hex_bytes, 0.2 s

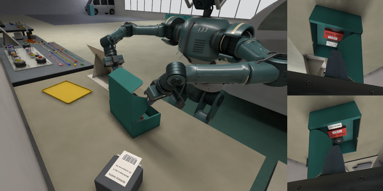R -130 359 799, 32 83 -46, 82 0 57, 0. L 40 360 554, -32 82 46, -82 0 -57, 0. Base. Camera 554, 2 51 86, 100 -3 0

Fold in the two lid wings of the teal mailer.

7068158A0800800800FF47077F489E800800800FFF800800800
